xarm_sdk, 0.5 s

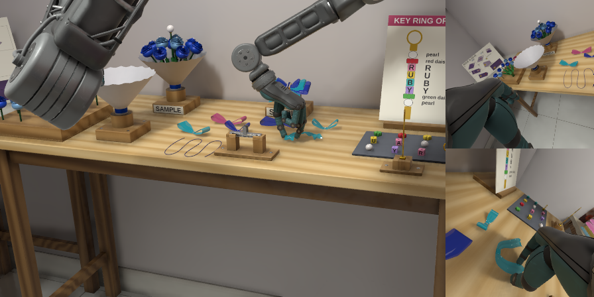R 325 -330 821, 0 0 -100, -94 -35 0, 9, tips 15 30 125, 15 64 126, 6 44 67, -10 41 59. L 440 160 1065, 0 0 -100, -91 42 0, 96, tips 15 12 123, 21 -106 124, 4 -106 125, -13 -107 122. Base. Camera -611 885 1348, 65 -67 -34, -73 -68 -6
right.set_servo_cartesian([324.9, -329.7, 820.9, -179.8, 0.1, -69.4])
right.set_gripper_position(77)
right.move_thumb(15.2, 30.2, 124.6)
right.move_index(15.4, 63.8, 125.7)
right.move_middle(6.5, 44.0, 66.9)
right.move_ring(-10.1, 40.8, 58.6)
left.set_servo_cartesian([439.9, 159.5, 1064.7, -179.9, -0.3, -115.0])
left.set_gripper_position(850)
left.move_thumb(15.1, 12.0, 123.1)
left.move_index(21.1, -105.7, 124.2)
left.move_middle(4.0, -106.2, 125.3)
left.move_ring(-12.5, -106.9, 121.6)
base.move(0.0, 0.0, 0.0)

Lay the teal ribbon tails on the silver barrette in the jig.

right.set_servo_cartesian([324.5, -329.9, 864.6, -179.8, 0.1, -69.4])
right.set_gripper_position(0)
right.move_thumb(16.1, 39.0, 122.4)
right.move_index(16.6, 55.0, 123.5)
right.move_middle(6.5, 44.0, 63.4)
right.move_ring(-10.1, 42.0, 56.1)
left.set_servo_cartesian([440.0, 159.3, 1064.8, -179.9, -0.3, -115.0])
left.move_thumb(15.0, 12.0, 123.1)
